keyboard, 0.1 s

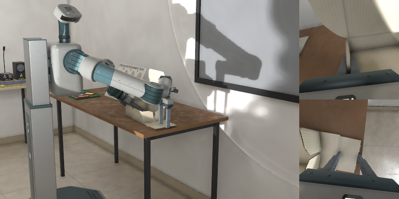R 86 633 2235, -2 100 4, 48 4 -87, 69. L -59 625 2577, 70 61 38, 48 0 -88, 9. Base. Camera 652, 0 21 98, 100 0 0

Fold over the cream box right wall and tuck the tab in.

R> r5 w1 x2 L> x9
